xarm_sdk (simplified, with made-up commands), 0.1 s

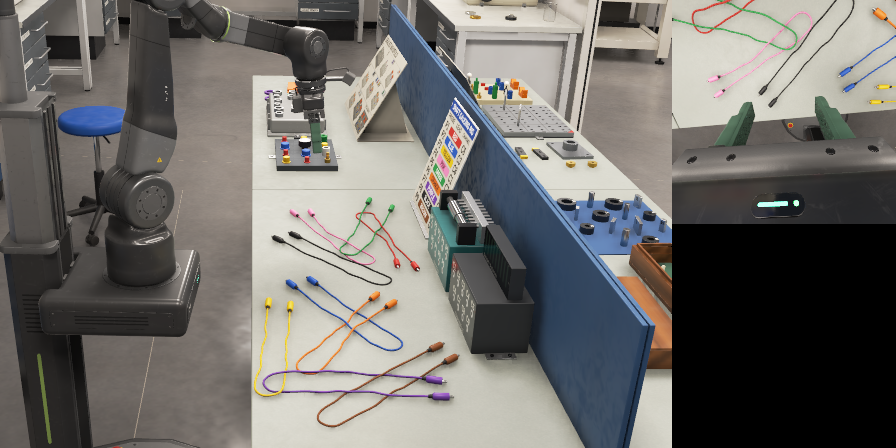R 431 218 1139, 11 1 -99, 5 -100 -1, 70. Base. Camera 420 -1662 1786, 3 91 -41, 100 -2 3
arm.set_servo_cartesian([431.0, 218.4, 1138.8, -179.5, -6.6, 2.8])
arm.set_gripper_position(543)
base.move(0.0, 0.0, 0.0)

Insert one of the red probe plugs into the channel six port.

arm.set_servo_cartesian([460.3, 177.8, 1105.3, -179.9, -8.8, 3.3])
arm.set_gripper_position(489)
base.move(-0.1, 0.0, 0.0)
